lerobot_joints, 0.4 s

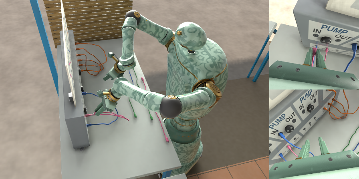R joints 134 11 -118 103 -127 105 -90, 532 -105 232, 50 -40 -77, -62 -78 0, 30. L joints 125 27 -118 100 -129 69 -118, 623 123 203, 64 -1 -77, -1 -100 0, 13. Torso joints 296. Base. Camera 656 906 1157, -20 -67 -71, -97 25 3
{"right_j1.pos": 133.9, "right_j2.pos": 11.5, "right_j3.pos": -117.7, "right_j4.pos": 102.9, "right_j5.pos": -126.8, "right_j6.pos": 104.7, "right_j7.pos": -89.5, "right_grip.pos": 27, "left_j1.pos": 125.4, "left_j2.pos": 27.0, "left_j3.pos": -118.3, "left_j4.pos": 99.7, "left_j5.pos": -128.9, "left_j6.pos": 69.4, "left_j7.pos": -118.5, "left_grip.pos": 12, "t1.pos": 296.4, "forward.pos": 0.0, "left.pos": 0.0, "turn_left.pos": 0.0}

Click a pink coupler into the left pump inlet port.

{"right_j1.pos": 134.4, "right_j2.pos": 11.4, "right_j3.pos": -118.3, "right_j4.pos": 102.7, "right_j5.pos": -126.3, "right_j6.pos": 105.9, "right_j7.pos": -89.4, "right_grip.pos": 27, "left_j1.pos": 125.5, "left_j2.pos": 27.1, "left_j3.pos": -118.3, "left_j4.pos": 99.8, "left_j5.pos": -128.9, "left_j6.pos": 69.4, "left_j7.pos": -118.5, "left_grip.pos": 6, "t1.pos": 296.4, "forward.pos": -0.1, "left.pos": 0.0, "turn_left.pos": 0.0}
